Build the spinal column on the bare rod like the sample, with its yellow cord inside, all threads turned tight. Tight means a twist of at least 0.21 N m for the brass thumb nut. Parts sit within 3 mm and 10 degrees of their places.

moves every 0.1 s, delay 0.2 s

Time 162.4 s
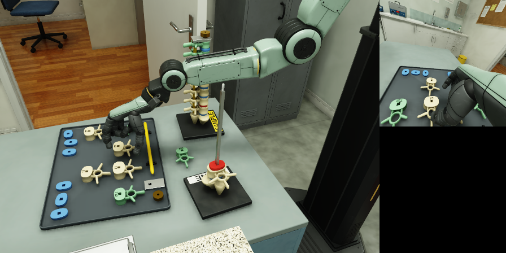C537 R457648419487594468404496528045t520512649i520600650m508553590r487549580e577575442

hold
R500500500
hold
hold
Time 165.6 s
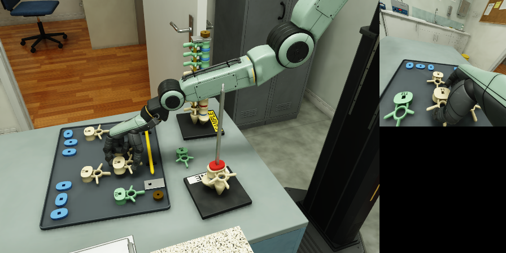C537 R457656414487594468404496529033t520519649i519592650m508552582r487549573e577579440

R545496520500518500500
R548498521500519500500m500501497r500501497
R548498521500519500500
R547499521500519500500
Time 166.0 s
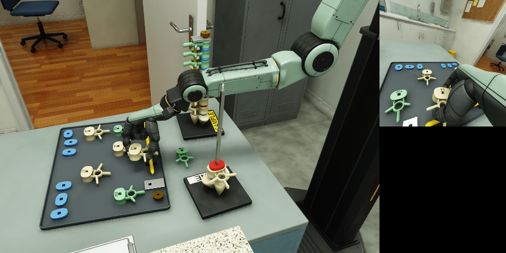C537 R470651421480594471413497549033t520519649i519592650m508552578r487550570e593585442

R547499519500519499500m500501499r499501499
R547499517501518499500
R545499514501518499500
R544500512500519499500
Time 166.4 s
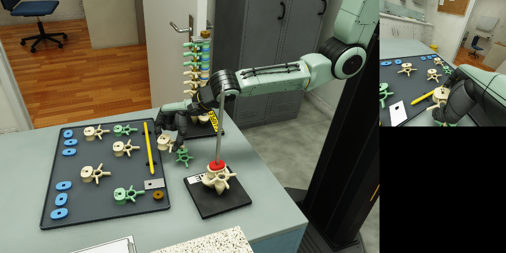C537 R491650430472593478431497572034t520519649i519592650m508553576r487551568e614588446

R543501509500519499500
R542502507501519499500
R541504503501519499500
R541506499500519499500
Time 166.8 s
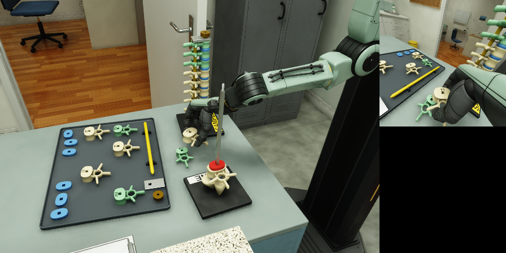C537 R511649436467594486454497589034t520519649i519592650m508554575r486551567e626588450

R538508494500518499500
R536511490500517499500
R528511489500514499500
R519510490500509498500
